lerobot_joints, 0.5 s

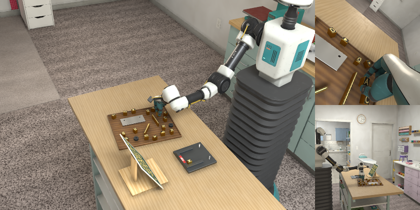R joints 37 -4 57 -39 -103 101, 529 -301 52, 1 0 -100, -25 -97 -1, 7, tips 15 30 124, 16 61 126, 6 44 64, -10 41 57, -21 41 52. Torso joints 433. Base. Camera 1425 806 1204, -50 -62 -61, -80 60 4
{"j1.pos": 37.3, "j2.pos": -4.0, "j3.pos": 57.0, "j4.pos": -39.3, "j5.pos": -102.8, "j6.pos": 101.2, "grip.pos": 7, "thumb_x.pos": 14.7, "thumb_y.pos": 30.4, "thumb_z.pos": 124.2, "index_x.pos": 16.2, "index_y.pos": 61.0, "index_z.pos": 125.6, "middle_x.pos": 6.3, "middle_y.pos": 44.0, "middle_z.pos": 63.9, "ring_x.pos": -9.6, "ring_y.pos": 41.0, "ring_z.pos": 57.2, "little_x.pos": -21.3, "little_y.pos": 40.6, "little_z.pos": 51.7, "t1.pos": 433.5, "forward.pos": 0.0, "left.pos": 0.0, "turn_left.pos": 0.0}

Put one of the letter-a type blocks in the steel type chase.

{"j1.pos": 21.5, "j2.pos": 2.1, "j3.pos": 88.9, "j4.pos": -35.2, "j5.pos": -101.3, "j6.pos": 71.7, "grip.pos": 0, "thumb_x.pos": 18.0, "thumb_y.pos": 59.2, "thumb_z.pos": 112.9, "index_x.pos": 20.4, "index_y.pos": 34.4, "index_z.pos": 113.9, "middle_x.pos": 6.3, "middle_y.pos": 45.1, "middle_z.pos": 62.2, "ring_x.pos": -10.2, "ring_y.pos": 43.7, "ring_z.pos": 55.6, "little_x.pos": -21.3, "little_y.pos": 41.6, "little_z.pos": 50.9, "t1.pos": 433.5, "forward.pos": 0.1, "left.pos": 0.0, "turn_left.pos": 0.0}
